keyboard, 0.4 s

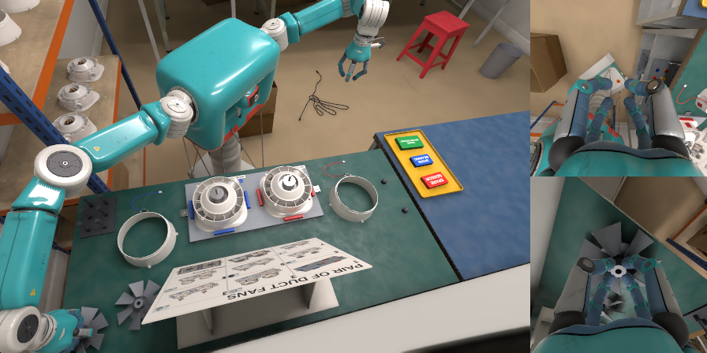R -389 730 16, 0 100 0, -4 0 100, 17, tips 0 -15 123, 15 0 123, 0 15 123, -15 0 123. L 347 584 826, 0 100 -1, 91 0 -42, 27, tips 0 20 123, 21 0 123, 0 -20 123, -20 0 123. Base. Camera 764, 5 84 54, 100 -6 0

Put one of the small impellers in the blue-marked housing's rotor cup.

R> d35 r58 w41 x15
